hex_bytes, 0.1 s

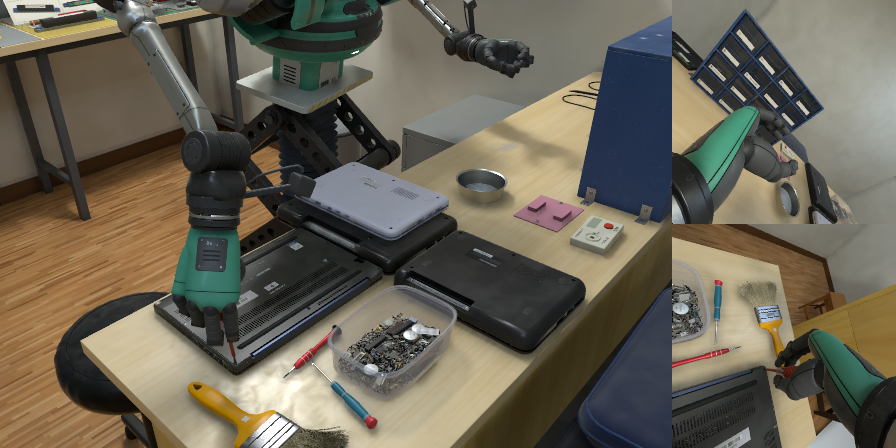R -149 500 589, -10 97 24, 0 24 -97, 10, tips 14 32 124, 24 58 125, 6 56 124, -10 44 56, -22 42 50. L 365 377 1315, -19 2 -98, -98 3 20, 42, tips 15 -18 124, 23 -75 126, 6 -75 125, -10 -40 66, -21 -39 60. Base. Camera 584, -1 51 86, 100 2 0

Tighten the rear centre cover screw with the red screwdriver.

7F97FF80380D817888FE78008008008008008008008008008008008008008008008008008008008008008FE800800800800800800800800800800800800800800800800800800
